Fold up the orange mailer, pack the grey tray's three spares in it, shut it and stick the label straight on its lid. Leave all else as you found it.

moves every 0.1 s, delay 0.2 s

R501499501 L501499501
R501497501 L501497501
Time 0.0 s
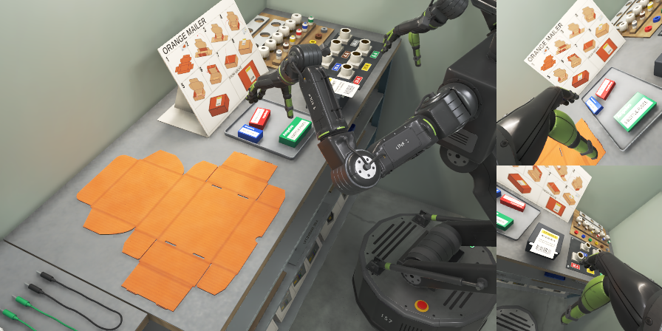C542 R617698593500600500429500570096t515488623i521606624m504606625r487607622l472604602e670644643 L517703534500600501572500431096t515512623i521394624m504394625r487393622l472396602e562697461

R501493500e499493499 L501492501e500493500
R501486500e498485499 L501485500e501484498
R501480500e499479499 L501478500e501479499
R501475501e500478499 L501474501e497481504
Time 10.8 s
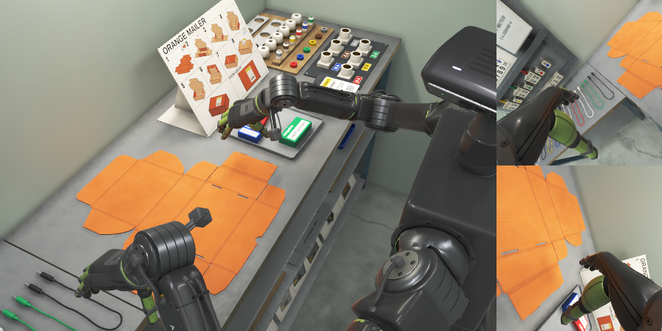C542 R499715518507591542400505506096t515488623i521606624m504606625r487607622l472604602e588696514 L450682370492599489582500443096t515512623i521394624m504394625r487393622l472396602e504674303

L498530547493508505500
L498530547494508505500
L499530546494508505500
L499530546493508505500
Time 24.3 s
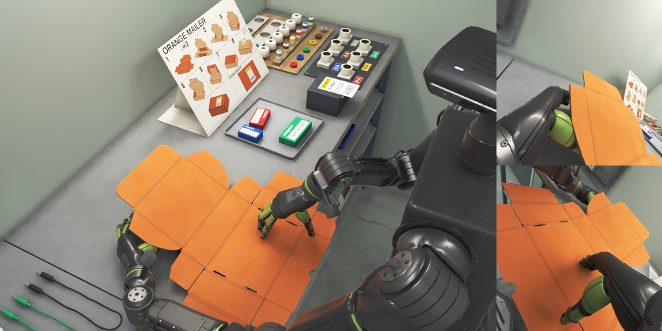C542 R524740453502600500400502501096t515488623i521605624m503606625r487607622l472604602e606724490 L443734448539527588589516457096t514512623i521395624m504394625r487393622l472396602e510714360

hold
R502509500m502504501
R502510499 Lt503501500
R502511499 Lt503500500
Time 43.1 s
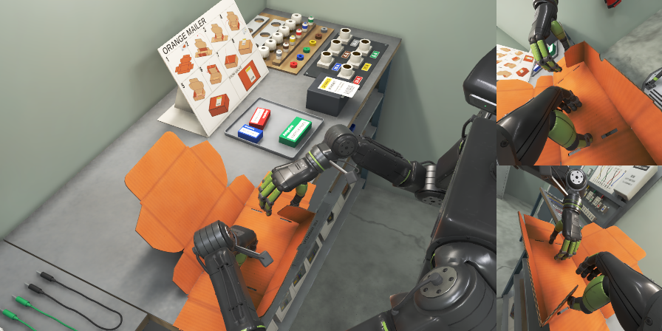C542 R520729459478597491409476465047t514515625i521577625m504577625r488577622l473580609e615726479 L497742429500600501462501408056t515490624i521418625m504419625r488417622l472415609e513705340

R514517471t502502499
R511512482500500499500
R504502496
R495490513t503499500e492497505
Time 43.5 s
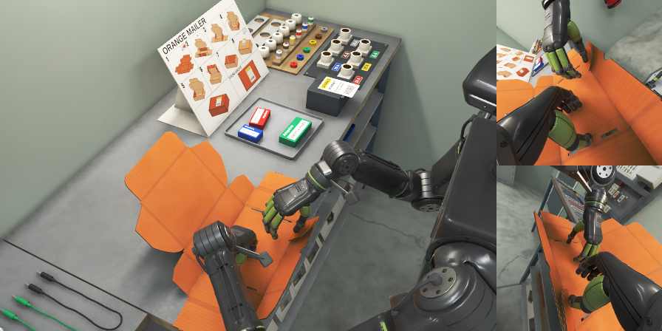C542 R524735448487599495408486464043t513519624i521577625m504577625r488577622l473580609e615727475 L497742429500600501462501408057t515490624i521418625m504419625r488417622l472415609e513705340

R490479526t503498500
R495474532
R502472531t500498500
R505465523
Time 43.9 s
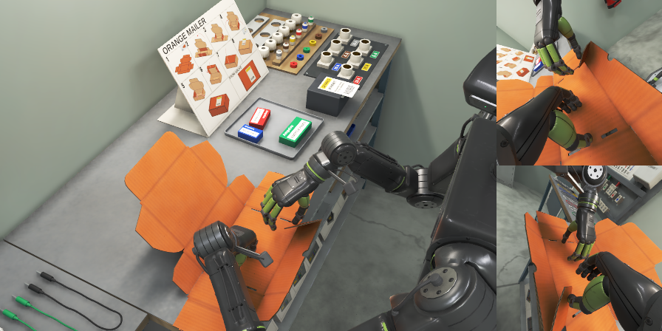C542 R522729455487599495408486465044t516518624i521577625m504577625r488577622l473580609e612726477 L497742429500600501462501408057t515490624i521418625m504419625r488417622l472415609e513705340

R503461516500498501500t499498500i500501500m500501500r500502500l500501500
R498470514499495505500
R492484517499492509500t499497500i500503500m500503500r500503500l500502500
R488495521498489512500m500502500l500502500
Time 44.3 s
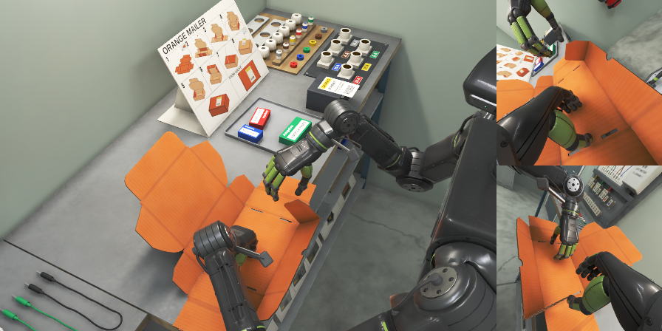C542 R523713465484598494409483461047t516516624i521578625m504578625r488578622l473581609e607719488 L497742429500600501462501408057t515490624i521418625m504419625r488417622l472415609e513705340

R487500523498488513500t500497500i500503500m500503500r500503500l500503500e508501501
R487503523498488514500
R486503522498488514500t500497500i500503500m500503500r500503500l500503500
R486503523498488514500
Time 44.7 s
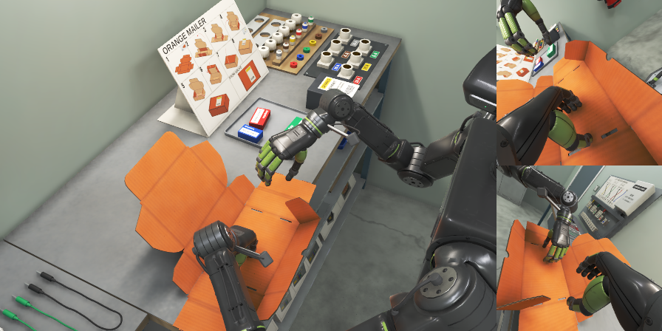C542 R517712474467593487422465447053t515513624i521581625m504581625r488581622l472584609e610719489 L497742429500600501462501408057t515490624i521418625m504419625r488417622l472415609e513705340

R486502523499488514500t500497500i500503500m500503500r500503500l500503500
R485502523499489514500
R485502523498488514500t500497500i500503500m500503500r500503500
R486503523498488513500l500502500
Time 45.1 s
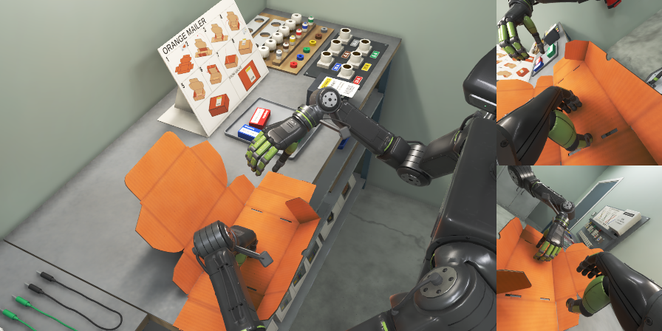C542 R510713484452584476442449436059t515510624i521584625m504584625r488585622l472587609e607718490 L497742429500600501462501408057t515490624i521418625m504419625r488417622l472415609e513705340

R486503523499488514500t500496500i500503500m500503500r500503500l501501500
R485503523499488514500l500502500
R485504522499488513500t500497500i500503500m500503500r500503500l500502499
R486507521499489512500
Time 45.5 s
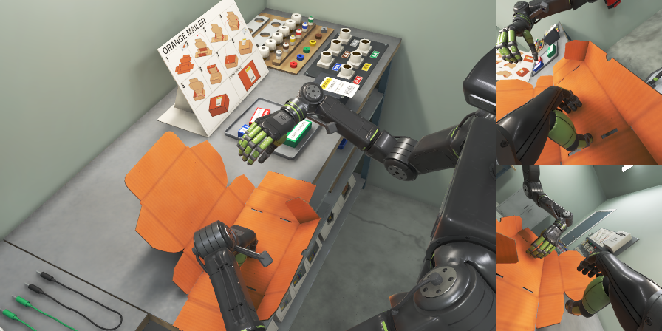C542 R504714493441572464466437430065t515506624i521587625m504587625r488588622l473589609e598713492 L497742429500600501462501408057t515490624i521418625m504419625r488417622l472415609e513705340

R488513517499491511500
R491528508500494507500
R494540499
R494538490
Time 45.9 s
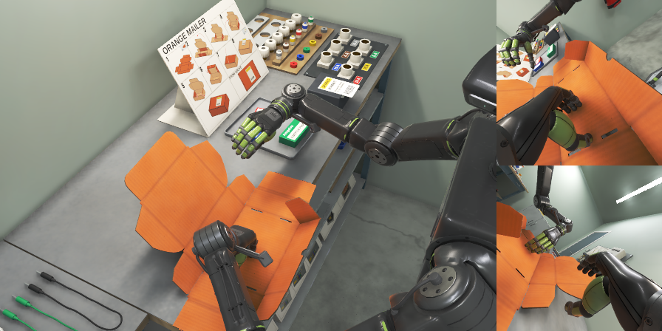C542 R499717500436562454486432428069t515505624i521589625m504589625r488589622l473588610e588704494 L497742429500600501462501408057t515490624i521418625m504419625r488417622l472415609e513705340

R493526483501500500500
R497510478502501499500
R503496474503502498500
R511489474505503497500
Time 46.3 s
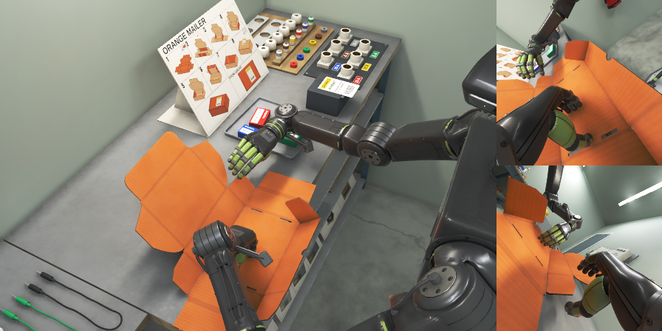C542 R496731495436561454488432427069t515505624i521589625m504589625r488589622l473587610e582703492 L497742429500600501462501408057t515490624i521418625m504419625r488417622l472415609e513705340

R517486475507504495500
R517487471509505493500t501500501
R511488464511506492500t501501501
R499490458513506492500
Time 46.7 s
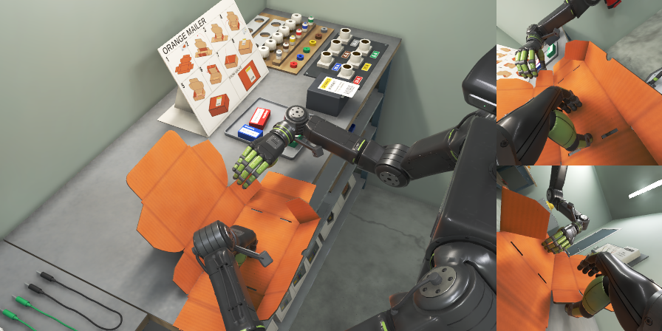C542 R501728485438570463479441422070t514504624i521589625m504589625r488589622l473587610e594715486 L497742429500600501462501408057t515490624i521418625m504419625r488417622l472415609e513705340

R486494458513507491500
R476500463512507491500
R469507470511506492500t501502500
R467516477510505494500
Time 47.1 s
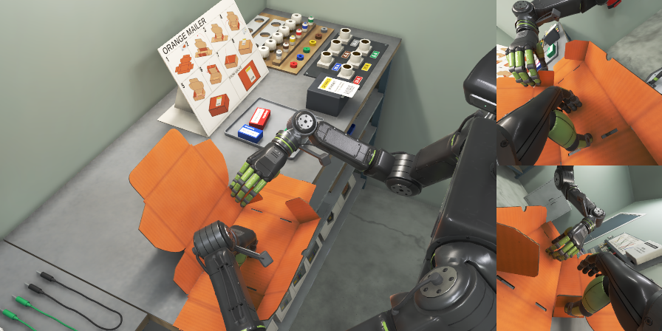C542 R500725468446582484464460416071t515503625i521589625m504589625r488589622l473587610e600720483 L497742429500600501462501408057t515490624i521418625m504419625r488417622l472415609e513705340

R467524484507503496500t500503500e478491496
R475523491503502498500e484491501
R488512498501501500500
R501499501
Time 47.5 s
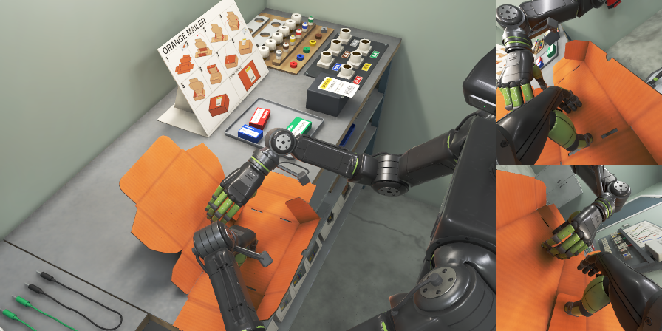C542 R485734460453588499455475414070t515504624i521589625m504589625r488589622l473587610e588716480 L497742429500600501462501408057t515490624i521418625m504419625r488417622l472415609e513705340

R511486504t501503500
R517478508
R519477512
R517479517t500499500
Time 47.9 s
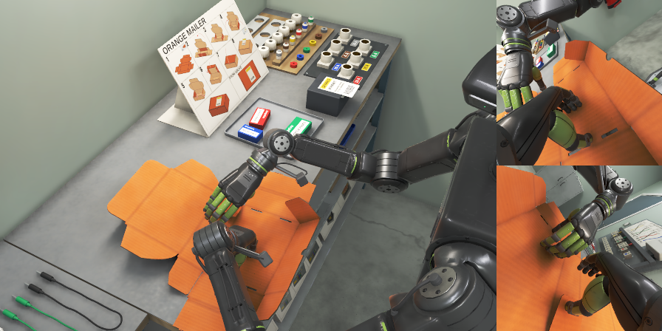C542 R489730461452588499456475414067t515506624i521589625m504589625r488589622l473587610e590716482 L497742429500600501462501408057t515490624i521418625m504419625r488417622l472415609e513705340

R511482522t500498500
R505486521
R501493511
hold
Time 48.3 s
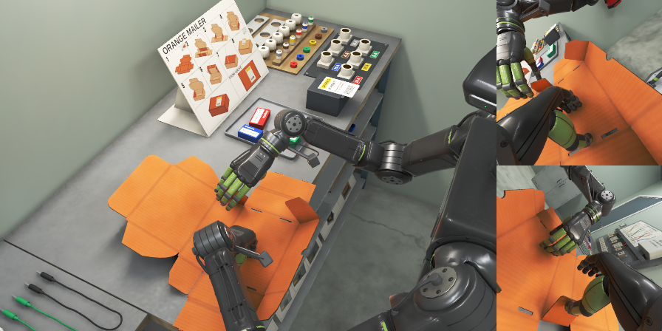C542 R494722470452588499456475414069t515505624i521589625m504589625r488589622l473587610e593714488 L497742429500600501462501408057t515490624i521418625m504419625r488417622l472415609e513705340

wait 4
R500499499
hold
hold
R503477505
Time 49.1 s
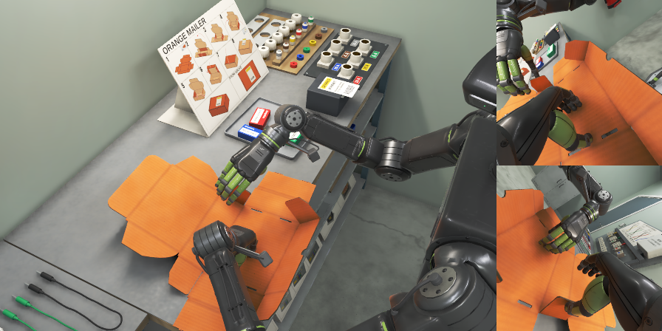C542 R494722470452588499456475414069t515505624i521589625m504589625r488589622l473587610e593713488 L497742429500600501462501408057t515490624i521418625m504419625r488417622l472415609e513705340

R506457510
R510456511498501500500
R515469510495501501500
R524486509490502503500
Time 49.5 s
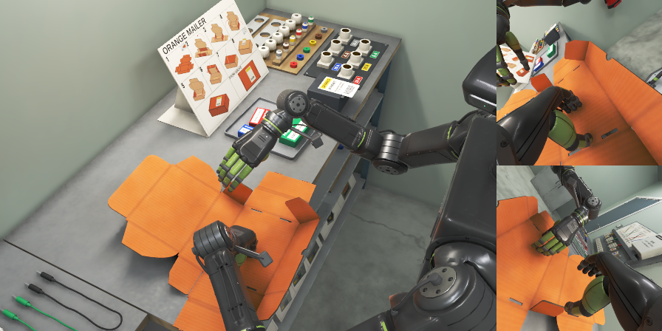C542 R496708473452588498455474415069t515505624i521589625m504589625r488589622l473587610e591709493 L497742429500600501462501408057t515490624i521418625m504419625r488417622l472415609e513705340

R533503508486503504500t500502500i500499500r500499500l499503499e536522495
R538513506484503505500t500501500m500499500
R539517506483503506500l499502499
R538518506483503506500t500501500i500499500m500498500r500499500
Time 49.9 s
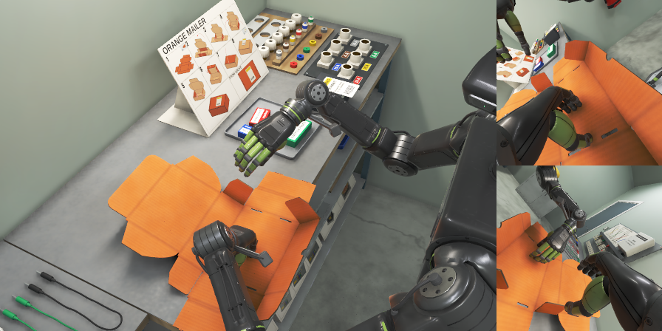C542 R509707476447583484454456423068t515506624i521588625m504589625r488589622l473588610e605716492 L497742429500600501462501408057t515490624i521418625m504419625r488417622l472415609e513705340

R538518505483503505500m500499500r500499500
R539518505483503505500t500506500i500497500m500499500r500499500
R539518505482503505500t500501500i500499500r500498500l500503499
R538518505482503505500t500505500i500497500m500498500
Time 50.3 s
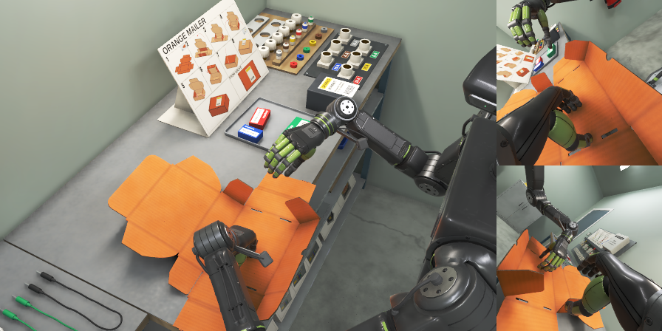C542 R526714478438571467456434439065t515507624i521587625m504588625r488588622l473586610e625725483 L497742429500600501462501408057t515490624i521418625m504419625r488417622l472415609e513705340

R537519504483503505500t500499500i500499500l500500499
R537520504483503505500
R534522504484503504500
R522531503489502503500l499504499
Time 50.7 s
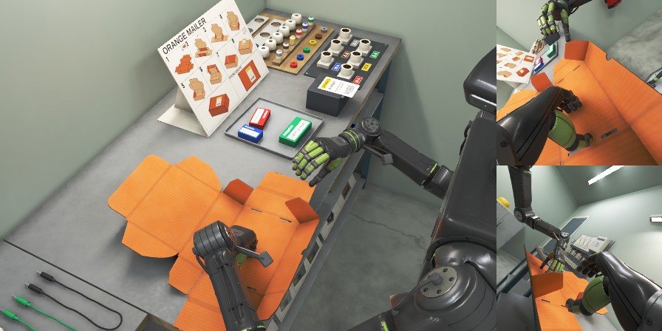C542 R540721480432557454459419459061t515510624i521585625m504586625r488586622l474584610e637728473 L497742429500600501462501408057t515490624i521418625m504419625r488417622l472415609e513705340

R508539503494500502500
R495536504497500500500
R485527506l500501500
R478514509
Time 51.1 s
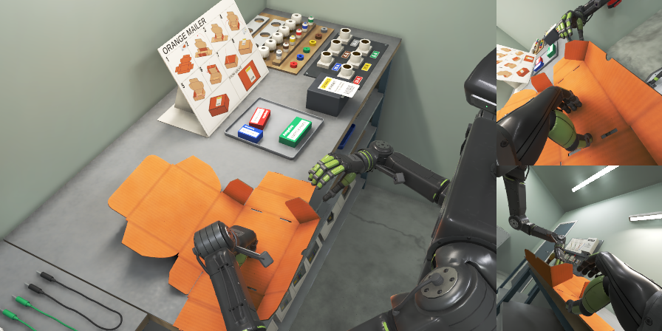C542 R548734482428547448462412472062t515508624i521585625m504586625r488586622l473585610e642730463 L497742429500600501462501407057t515490624i520418625m504419625r488417622l472415609e513705340

R476501510t500497500i500504500m500503500r500503500l499505498
R483485506
R490472501t500495500i500505500m500505500r500505500l499507498
R494468497500500500500t500495500i500504500m500504500r500504500l500505498
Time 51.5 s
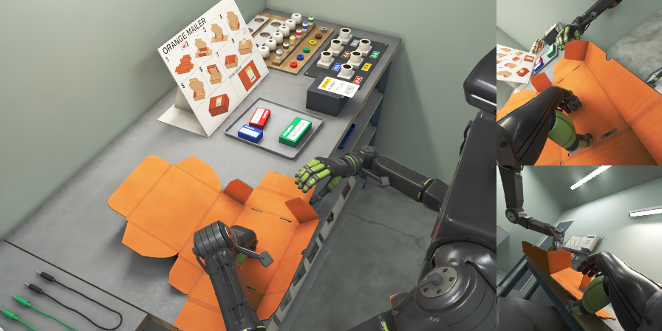C542 R540738485429547448462412473065t515507624i521587625m504587625r488588622l473588610e633731467 L497742429500600501462501408057t515490624i521418625m504419625r488417622l472415609e513705340

R494470495t499494500i500505500m500505500r500505500l500505498
R492473494t499494500i500505500m500505500r500505500l500504498
R489474491501500499500t499494500i500506500m500506500r500506500l500505498
R484474486504500495500t500495500i500505500m500506500r500506500l500504498
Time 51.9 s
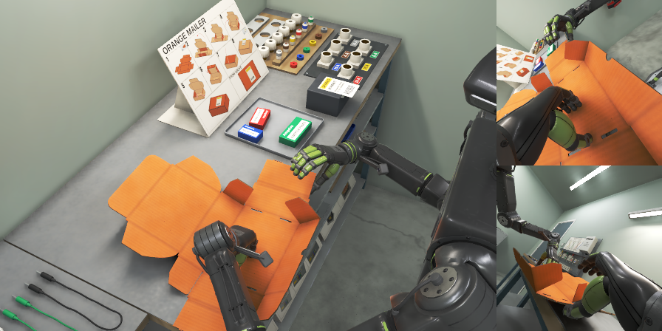C542 R537726484429547448461412473080t515497624i521593625m504593625r488593622l472595607e633730468 L497742429500600501462501408057t515490624i521418625m504419625r488417622l472415609e513705340

R479474481508500490500
R477479477510500487500t499501500l500501500
R478485476510500485500t500504501l500501500
R480490475510500485500t500504501
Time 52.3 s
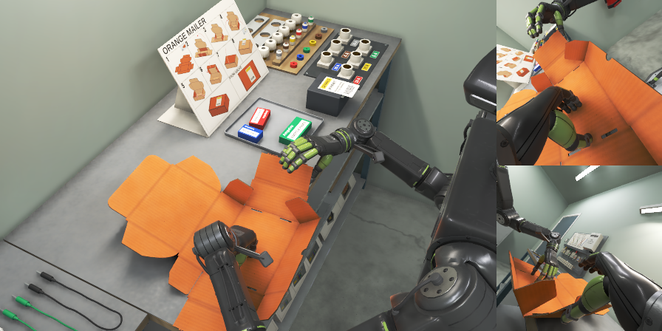C542 R530715478434559453453419465094t515489623i521599625m504599625r488600622l472599605e631729472 L497742429500600501462501408057t515490624i521418625m504419625r488417622l472415609e513705340

R481493474510500485500t500505501
R483497474510500485500t500506501
R484501476510500486500t500506501
R486504478510500486500
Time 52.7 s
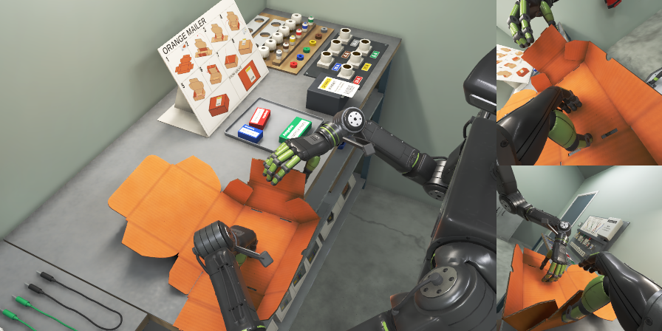C542 R523712467450579464436439454093t515491624i521599625m504599625r488600622l472600605e626725482 L497742429500600501462501408057t515490624i521418625m504419625r488417622l472415609e513705340

R486506478511500485500t500504501
R486508478511500485500
R490508482510500486500
R508503499506500492500t501503501
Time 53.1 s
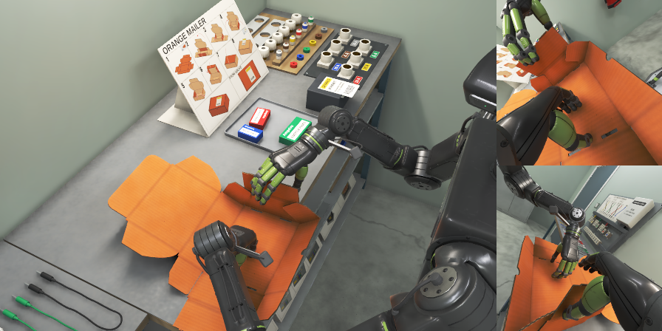C542 R518715458470593478425463446090t514494624i521599625m504599625r488600622l472600605e613720488 L497742429500600501462501408057t515490624i521418625m504419625r488417622l472415609e513705340

R529498515
R543498511e540502507
R545500497499500500500t502501500e541504501
R529500493t501499500e526503499
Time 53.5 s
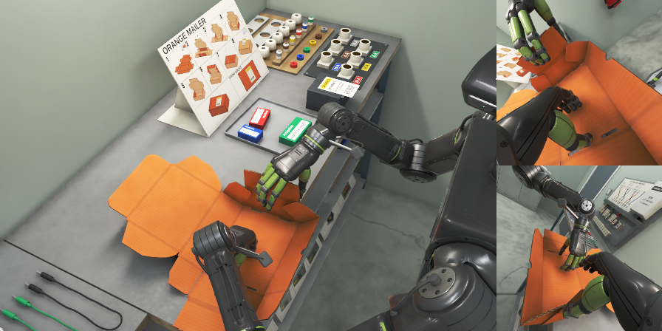C542 R527716459479597485422474443087t515497625i521599625m504599625r488600622l472600605e615718492 L497742429500600501462501408057t515490624i521418625m504419625r488417622l472415609e513705340

R510500496t500498499
R500500499t499497499
hold
hold
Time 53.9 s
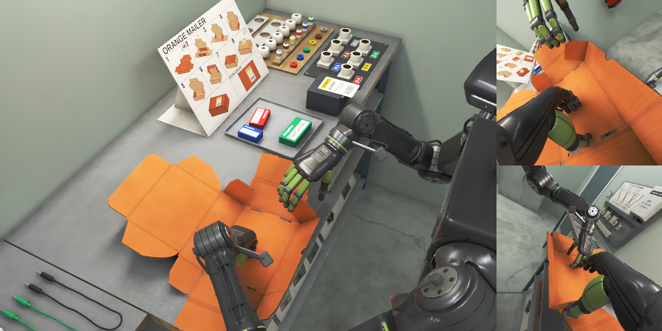C542 R535717458479597485422474444088t515496625i521599625m504599625r488600622l472600605e622719492 L497742429500600501462501408057t515490624i521418625m504419625r488417622l472415609e513705340

hold
R498503495502506495500
R496506491503512491500i500501500
R494506490503515490500
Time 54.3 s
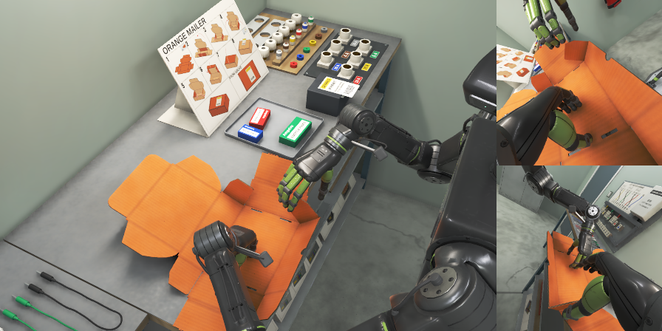C542 R535717458480597485421475444090t515494624i521599625m504599625r488600622l472600605e622719492 L497742429500600501462501408057t515490624i521418625m504419625r488417622l472415609e513705340

R494506491503516490500
R495507491504515490500
R495507490504515490500m500501500
R495506490503515490500
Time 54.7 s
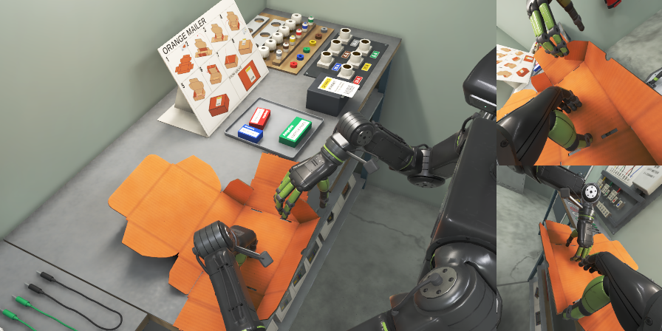C542 R533720454492599493408490463090t515494624i521600625m504599625r488600622l472600605e615720489 L497742429500600501462501408057t515490624i521418625m504419625r488417622l472415609e513705340

R495507491503515491500
R495509491503514492500
R495513492503513493500t500499500r500501500l500501500
R495523495502510498500
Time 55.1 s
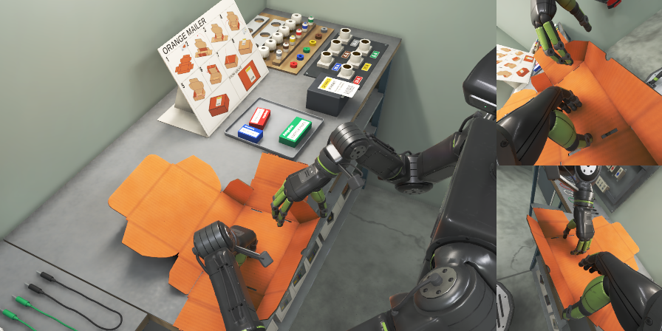C542 R532723450505600498401505485091t515494624i521600625m504600625r488600622l472600605e605721484 L497742429500600501462501408057t515490624i521418625m504419625r488417622l472415609e513705340

R495530499501506503500
R491520503
R485505507501501499500
R483497507500500493500
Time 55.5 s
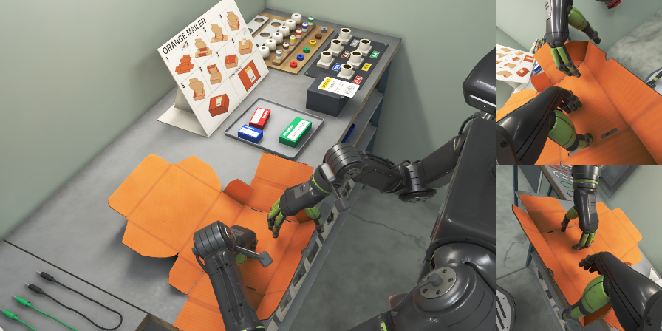C542 R530733449507600500400507498092t515493624i521600625m504600625r488601622l473599605e606724480 L497742429500600501462501408057t515490624i521418625m504418625r488417622l472415609e513705340

R484497506500500487500
R487500505500500483500t499504501
R491504503500499482500t499505501e469485500
R495507501500499482500t499506502e474483505
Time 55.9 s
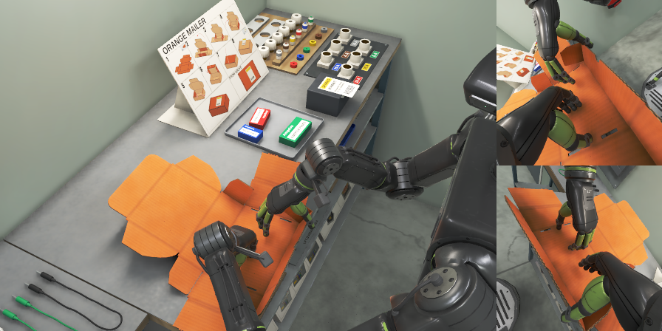C542 R523733451524597500403524499095t515490623i521600625m504600625r488601622l473599605e593720479 L497742429500600501462501408057t515490624i521418625m504418625r488417622l472415609e513705340

R498509501501500483500e479483506
R499506501500500490500t500507502e488490504
R500502500500500497500t500509502
Rt500504501i500499500m500499500r500496500l500499501
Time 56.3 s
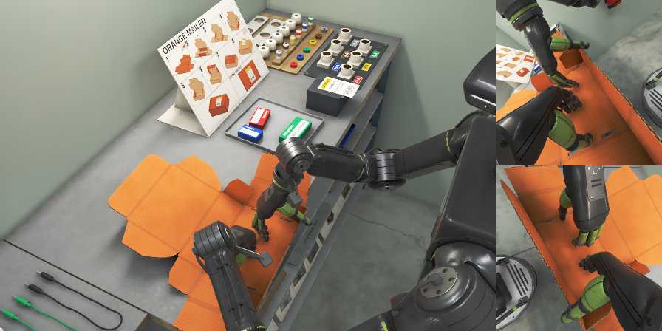C542 R523735452546589501411546498096t515489623i521600625m504600625r488601622l473599605e584713480 L497742429500600501462501408057t515490624i521418625m504418625r488417622l472415609e513705340

R500502500t500505502i500496501m500498501r500493500l500496502
hold
R500504500t500504501i500498500m500499500l500498501
R500507500t500507502i500499500
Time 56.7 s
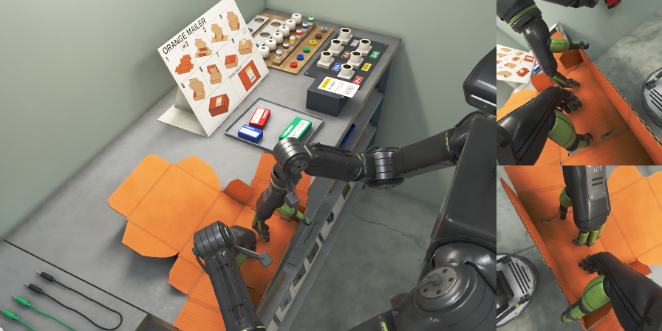C542 R523735452546589501411546498094t515489623i521597626m504599626r488595622l472596607e584713481 L497742429500600501462501408057t515490624i521418625m504418625r488417622l472415609e513705340

Rt500507502
R501508501t500506502i500502500
Ri500502500
Rt500505501m500502500 L500512497
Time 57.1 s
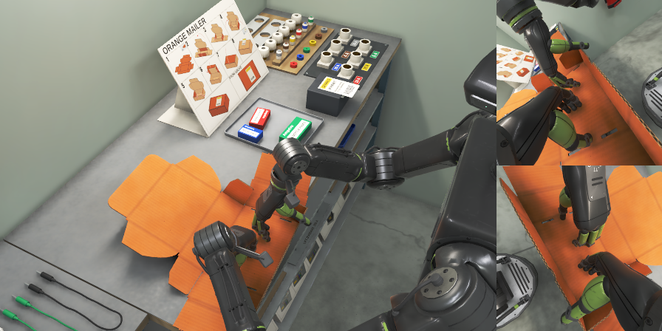C542 R522736452545589501411545498093t515488623i521595626m504597625r488594622l473595607e584713480 L497742429500600501462501408057t515490624i520418625m504418625r488417622l472415609e513705340

R502508500t500507502
Rt500511503i500501500m500500501
hold
Rt500507502i500502499m500501500
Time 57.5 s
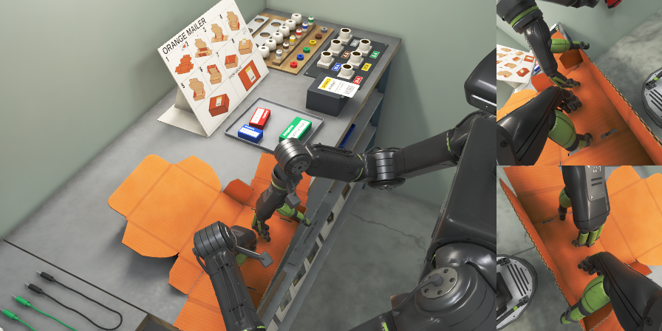C542 R522736452544590501410544498093t516488623i521594627m504597625r488594622l473595607e585714481 L497742429500600501462501408057t515490624i520418625m504418625r488417622l472415609e513705340

Rt500505501i500503499m500502500 L499498500t500497500r500502500l500503500
R501509501t500504501i500504499 L500484499t501491500i500504500m500502500
R502509501t500504501 L501468498t501485499i500508500m500504500r500504500l500504500
Rt500504501m500504500 L502461495501498500500t502477496i500512499m500507499
Rt500504501 L502467496502498500500t499503500i501501500m500502500
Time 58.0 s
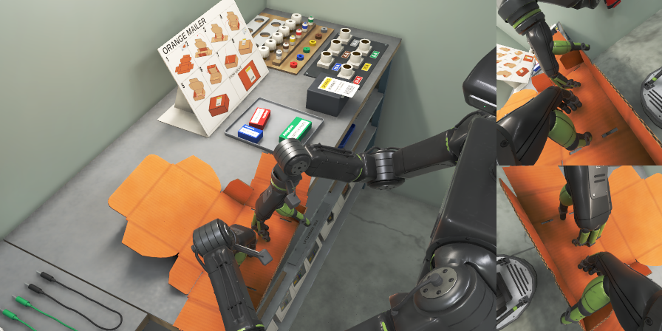C542 R522736452544590501410544498092t516487623i521593626m504595625r488594622l473595607e585714481 L497739429500600500462500408052t515486624i520419625m504419625r488419622l472418609e512704341

Rt500503501i500507499 L502483498
Lt499513502
R503509500 Li500498500
L500499500m500501500r500501500
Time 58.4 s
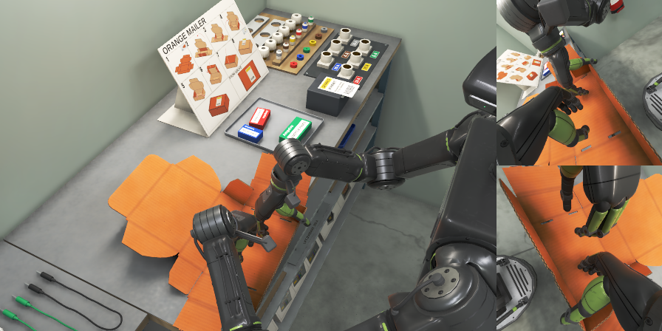C542 R522736452543590501410544498092t516486622i521593627m504595625r488594622l473595607e585714481 L497726427500600502463502407043t515481624i521424625m504422625r488422622l472420609e509701339

L502495495504496500500
L505489488509491500500
R504509500 L507490481511487500500
L508494478512486500500
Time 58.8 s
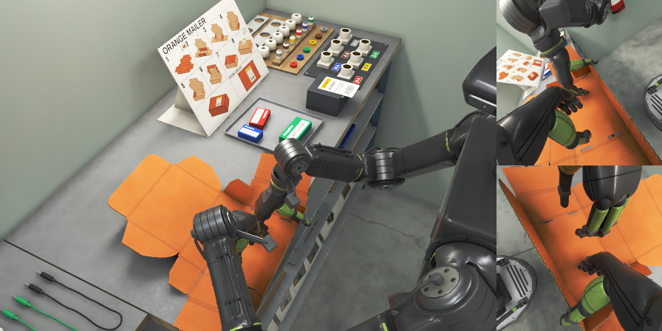C542 R522736452543590501410543498093t516486622i521592627m504595625r488594622l473595607e585714481 L498726427500600504465504406046t515484624i521422625m504423625r488422622l472420609e510701337

L509497477512486499500
L509498477512486499500
L509498477511486499500
L508499477511486499500t500499500i500501500
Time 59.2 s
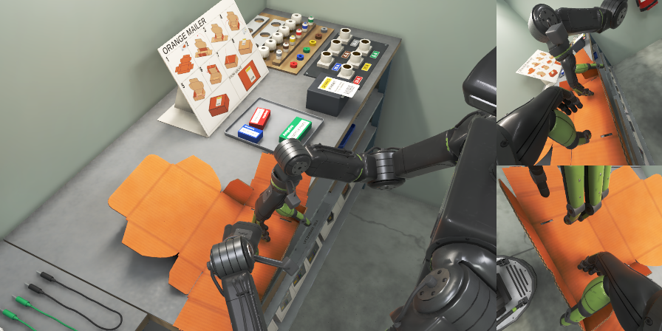C542 R522736452543590501410543498093t516486622i520592627m504595625r488594622l473595607e585714481 L501722417497597523488523403046t515484624i521422625m504423625r488422622l472420609e522705314

L508499477512486499500
L509499477512486499500
L509499478511486499500
L509499479511486499500
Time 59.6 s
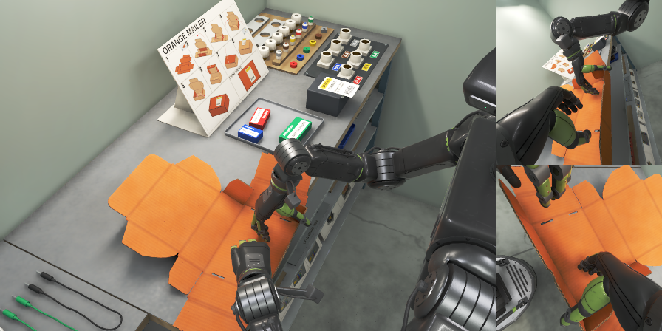C542 R522736452543590501410543498093t516486622i520592627m504595625r488594622l473595607e585714481 L504722408491593537506538407045t515483624i521423625m504423625r488422622l472420609e532704300

L508503482511487500500
L506508485510489500500
L501520495506492499500
R503510501 L494533507503496499500
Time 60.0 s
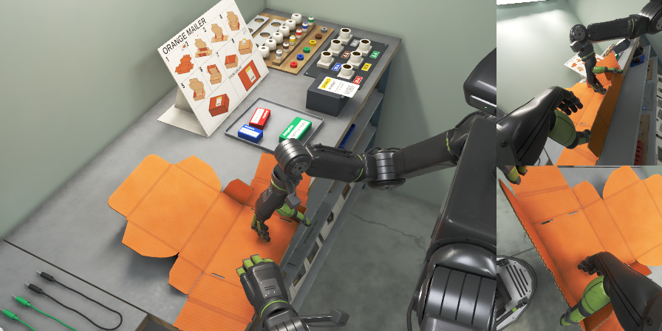C542 R522736452543590501410543499093t516486622i520593627m504596625r488594622l473595607e585714481 L508722398482584551525554420045t515483624i521423625m504423625r488422622l472420609e554701285

L482528518
L471513523e479519525
L470501528498500500500
L475496533496500499500
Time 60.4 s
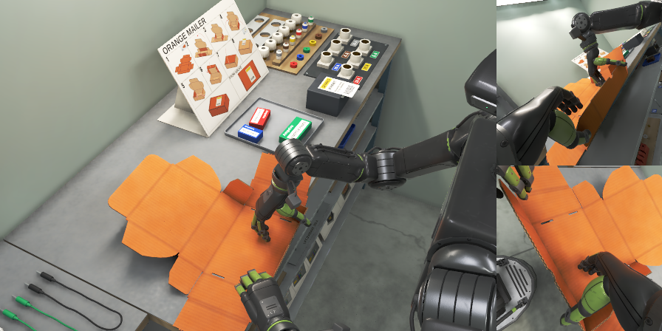C542 R522736452543590501410543499094t516486622i520593627m504596625r488594622l473595607e585714481 L505732400479581554530558424045t515483624i521423625m504423625r488422622l472420609e555706289

L484497536491500497500
L493499536486500495500
L500501534484500494500
L506502531483500494500
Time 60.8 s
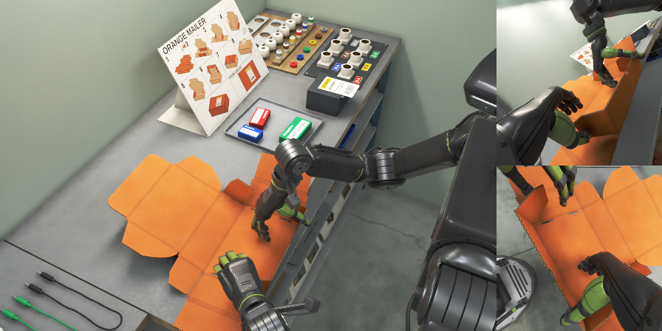C542 R522736452543590501410543498093t515486622i520593627m504596625r488594622l473595607e585714481 L495732413482586548531552420046t515484624i521423625m504423625r488422622l472420609e545717306

L511504527483500494500
L516505523483500494500
L525505517487499496500t500498500
L535505511493499498500
